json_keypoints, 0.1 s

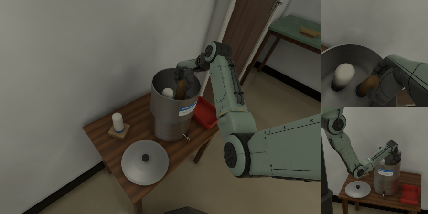R 670 -39 910, 0 0 -100, 98 22 0, 40, tips 19 27 148, 30 86 150, 8 86 149, -13 48 75. Base. Camera 101 247 1434, 64 -21 -74, -23 -97 7
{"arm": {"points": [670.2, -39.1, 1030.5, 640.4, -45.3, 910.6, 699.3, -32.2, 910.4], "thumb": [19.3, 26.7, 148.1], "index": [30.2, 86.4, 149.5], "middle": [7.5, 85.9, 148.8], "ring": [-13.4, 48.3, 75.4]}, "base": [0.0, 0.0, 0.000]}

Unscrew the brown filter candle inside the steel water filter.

{"arm": {"points": [671.6, -38.8, 1031.3, 649.5, -45.1, 911.3, 693.0, -31.8, 911.2], "thumb": [23.5, 64.2, 136.1], "index": [28.4, 67.6, 144.6], "middle": [6.9, 68.3, 142.9], "ring": [-13.4, 48.3, 73.2]}}
